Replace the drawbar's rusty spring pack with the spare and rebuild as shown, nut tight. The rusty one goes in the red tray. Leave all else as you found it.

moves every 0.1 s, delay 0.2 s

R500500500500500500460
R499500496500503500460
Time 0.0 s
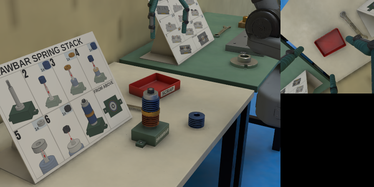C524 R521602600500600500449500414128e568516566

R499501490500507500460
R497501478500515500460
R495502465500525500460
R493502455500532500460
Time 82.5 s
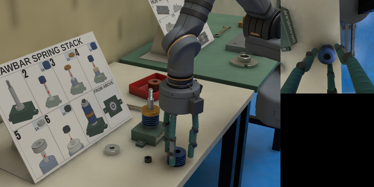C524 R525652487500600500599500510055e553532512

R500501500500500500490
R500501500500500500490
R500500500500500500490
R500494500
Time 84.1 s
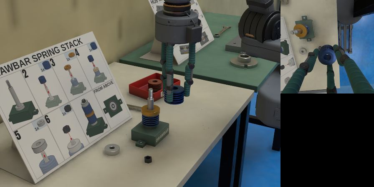C524 R521608495500600500599500511049e566515527

R477499547
R481504539
R486509529
R492513516
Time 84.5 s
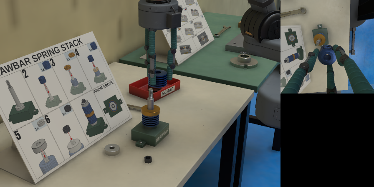C524 R511606515501600499599499510049e564515535

R496515506
R499513501
R501509500
R501504500
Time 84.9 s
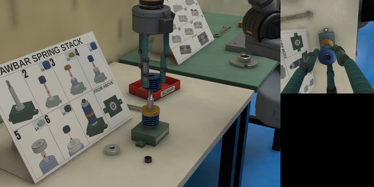C524 R508613521500600500599500510049e561517537

hold
hold
R500505500
R500512500
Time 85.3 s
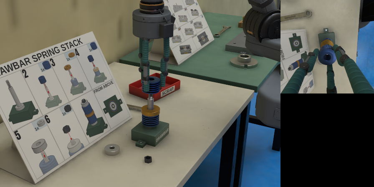C524 R508615521500600500599500510049e560517537

R500517500
R500518500
R501519500
R501519499e495508500
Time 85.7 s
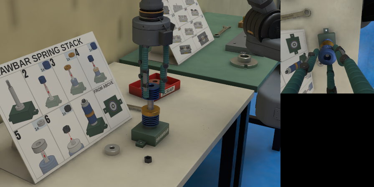C524 R508620521500600500599500510049e558519537

R500516499
R500510500
R500505500
hold
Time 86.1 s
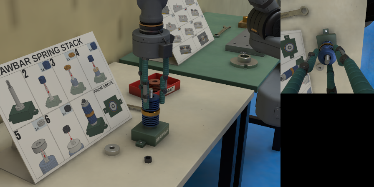C524 R508628521500600500599500510049e555522536

hold
R500503499500500500515
hold
hold
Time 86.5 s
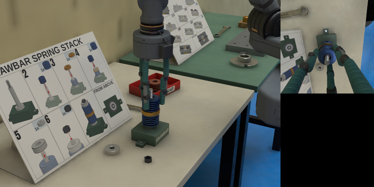C524 R508628521500600500599500510049e555522537

hold
R501499501
R500494501
R500487500
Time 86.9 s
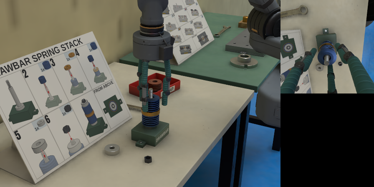C524 R508629521500600500599500510064e555522536

R500475500
R500465500
R498465499
R496471497500500499504
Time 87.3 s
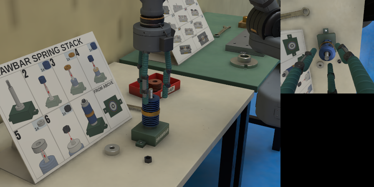C524 R508621521500600500599500510064e557520537

R487482490
R478492483
R468499476
R462502471
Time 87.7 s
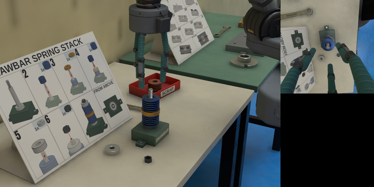C524 R505610518500600499599500510068e559518537

R461507470
R463515472
R471527479
R480538485
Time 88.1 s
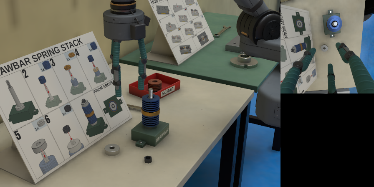C524 R489612506501600500599499510068e544524527

R489546492500500502500
R496550497e490522497
R500548500e493523500
R501542501
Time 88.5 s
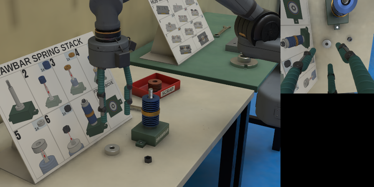C524 R481629501501600500599499510068e533534520

R500530501
R500518500
R501508500
hold
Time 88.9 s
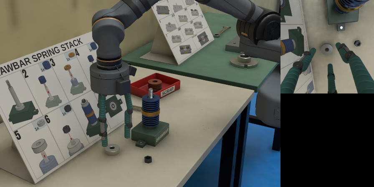C524 R481645501500600500599500510068e530542520

hold
hold
R499504500
R499508501500500500486
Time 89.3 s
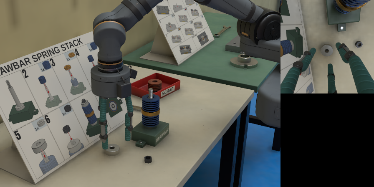C524 R482646501500600500599500510068e529543520

R499513501
R500516500
R500514500
R500510500500500500460
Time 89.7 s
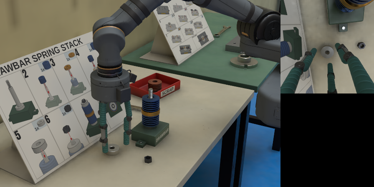C524 R481651501500600500599500510059e528545519

R500506500500500500460
R500503500500500500460
R500500500500500500460
R500500500500500500460
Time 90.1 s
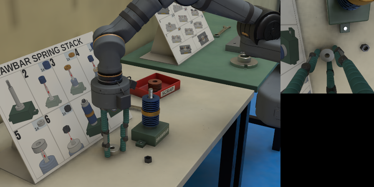C524 R481654501500600500599500510042e527548519

R500500500500500500460
R500499500
R500494500
R500486500
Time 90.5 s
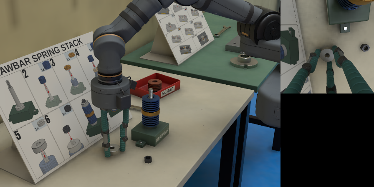C524 R481654501500600500599500510041e527548519

R500474500
R500462500
R500452500
R500448500
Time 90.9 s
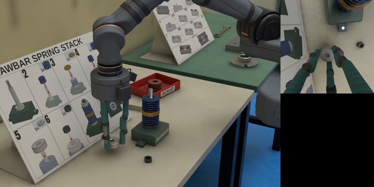C524 R481646501500600500599500510040e529544519

R501447501
R503448503
R510453507
R518460513
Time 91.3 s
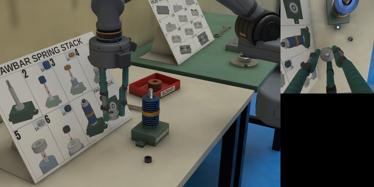C524 R482624501500600500599500510040e534534521

R528472522
R536484528
R540493530
R540498529
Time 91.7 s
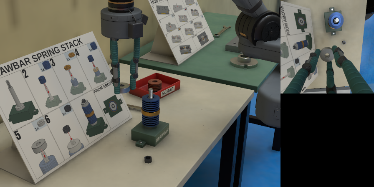C524 R491609508499600500599501510040e544524526

R533505524
R523511517
R512516510
R505517504
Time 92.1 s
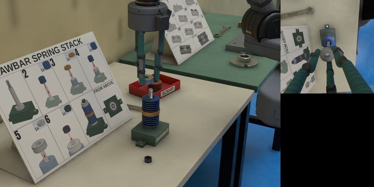C524 R506610519499600500599501510040e559517536

R502513501
R500509500
hold
hold
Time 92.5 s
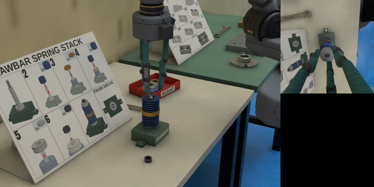C524 R509616521500600500599500510040e560517537

hold
R500503500
R500507500
R500510500e498506501
R500510500
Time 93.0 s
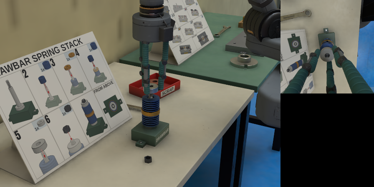C524 R508617521500600500599500510040e559518537

R501509500
R500507500
hold
hold
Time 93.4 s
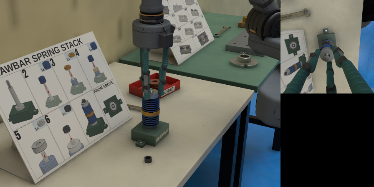C524 R508622521500600500599500510040e558520537

R500503500500500500515
hold
hold
hold
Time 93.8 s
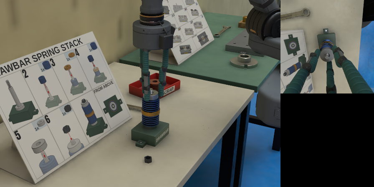C524 R508622521500600500599500510041e558520537

hold
hold
R500499499
R500493500
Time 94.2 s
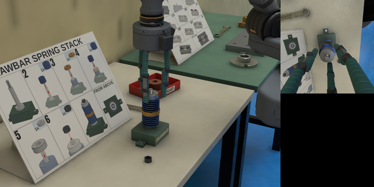C524 R509623521500600500599500510056e557520537

R500486500
R500478499
R500473497500500500489
R499478490
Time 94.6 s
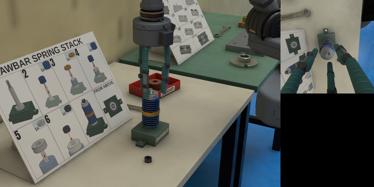C524 R509618521500600500599500510056e559519537

R498488479
R497496465
R496500454
R496506450
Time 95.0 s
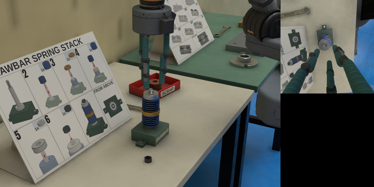C524 R508611515500600500600500510045e560517536

R497514452
R498526462
R498537473
R499547487
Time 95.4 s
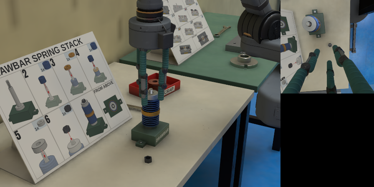C524 R506615494500600500599500510045e554520524

R500551496
R500550500
R500544501e489523495
R500532502
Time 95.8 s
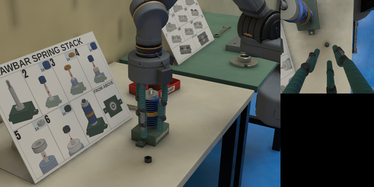C524 R506635489501600501599499510045e547527516

R500519502
R500508501
hold
R500500500
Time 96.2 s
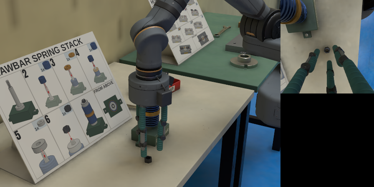C524 R506647489500600500599500510045e543535514

hold
hold
R500503500
R500507500500501500486
R500513500500502500500
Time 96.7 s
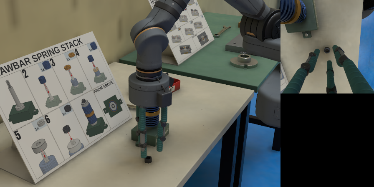C524 R506647489500600500599500510045e543535514

R500516500
R500514500
R500509500500500500469
R500505500
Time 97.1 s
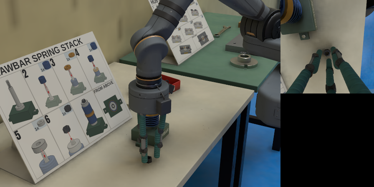C524 R506653489500600500600500508031e542538513

hold
hold
hold
hold
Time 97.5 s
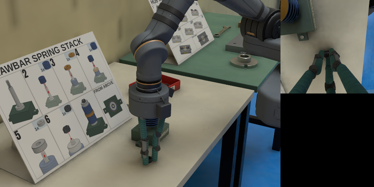C524 R506655489500600500600500508018e541539512

hold
R500494500
R500486500
R500473500
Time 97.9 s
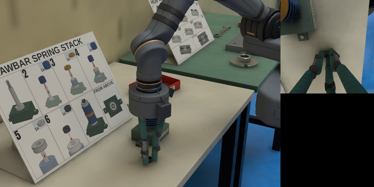C524 R506655489500600500600500508018e541539512

R500461500
R500452500
R500448501
R500447502
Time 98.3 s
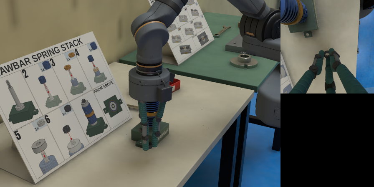C524 R506641489500600500600500508018e544533515

R500448504
R501454512500495499500
R501462522501489500500
R502475533501478500500
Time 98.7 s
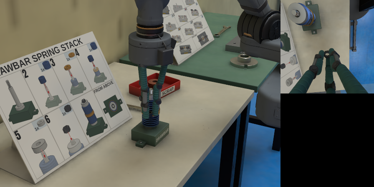C524 R506618490500600499600500509018e551523520

R503485541501467500500
R503494548500463500500
R503500549500465500500
R502507539501468500500
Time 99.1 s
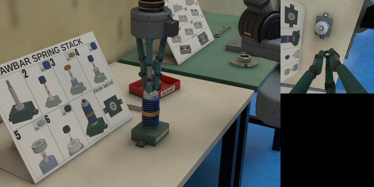C524 R507609505499600500589501546018e558517528

R502512527501472500500
R501516514501480500500
R500516505501487500500
R500513501501493500500
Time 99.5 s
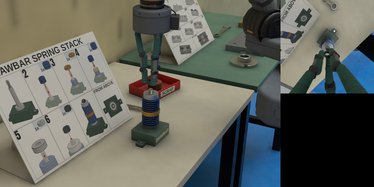C524 R508612521500600499561501579018e561517537

R500509499
R500504499
R500502499
hold
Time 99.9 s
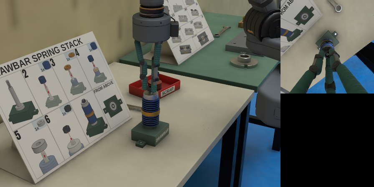C524 R508617521500600500553500584018e559518537

hold
R500502499499525500500
R500502499499549500500
R500502499500559500500e501503501
R500502499500560499500
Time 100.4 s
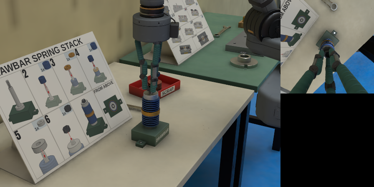C524 R508617521500600500572500569018e559518537

R500502499499560500500
R500502499499560500500
R500502499499560499500
R500502499499561499500
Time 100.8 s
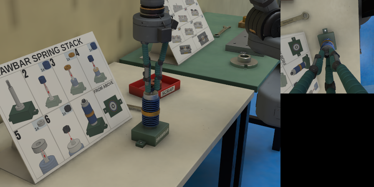C524 R508617521500600501599500489018e559518537

R500502499499560500500
R500502499499560500500
R500502499499560500500
R500502499499561500500
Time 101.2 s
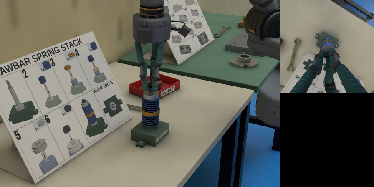C524 R508617521500600500555500416018e559518537

R500502499499560500500
R500502499499560500500
R500502499499560500500e501503502
R500502499499561500500
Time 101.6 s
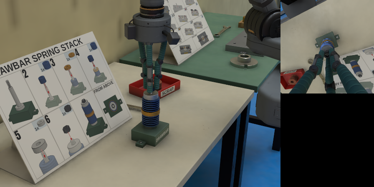C524 R508617521500600500470500405018e559518537

R500502499499561500500
R500502499499560500500
R500502499499560500500
R500502499499561499500
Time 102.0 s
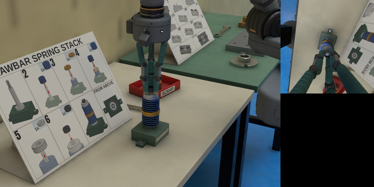C524 R508617521500600500407500463018e559519537

R500502499499561499500
R500502499500560500500
R500502499500560500500
R500502499499557500500
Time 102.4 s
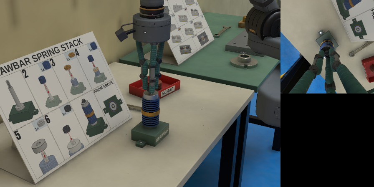C524 R508617521500600500412500548018e559518537

R500502499499540500500
R500502499499522499500e499503501
R500502499500513499500
R500502499500511500500
